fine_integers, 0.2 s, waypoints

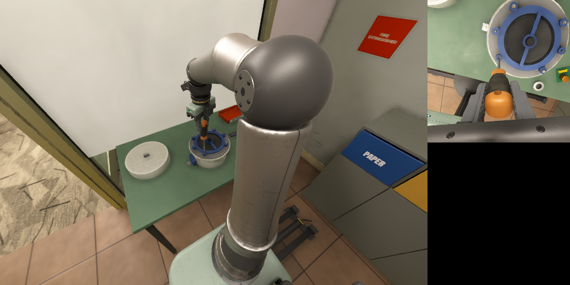R 448 -98 296, 0 0 -100, 35 -94 0, 31. Base. Camera 1 110 723, 59 -34 -73, -50 -86 0
44768,-9831,29648,30905,5570,12,3087,0,0,0

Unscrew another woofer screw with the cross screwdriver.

44903,-9928,29398,28377,13425,60,2116,0,5,0
